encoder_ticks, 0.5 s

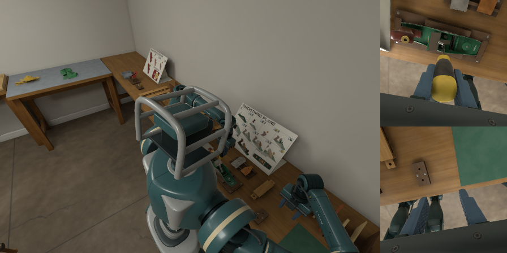R joints 87 67 -80 123 -86 96 -124, 370 -267 1068, -1 1 -100, 1 -100 -1, 50. L joints 108 42 -105 121 -80 81 78, 372 137 1063, -1 1 -100, 2 -100 -1, 29. Torso joints 469. Base. Camera -167 -328 1826, 43 63 -65, 83 -56 0
3040,2809,1135,3451,1066,3143,635,50,3275,2520,857,3421,1142,2975,2931,29,469,0,0,2048

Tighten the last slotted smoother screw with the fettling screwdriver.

3039,2809,1135,3450,1066,3143,635,50,3274,2531,855,3426,1139,2976,2928,1,469,0,0,2048
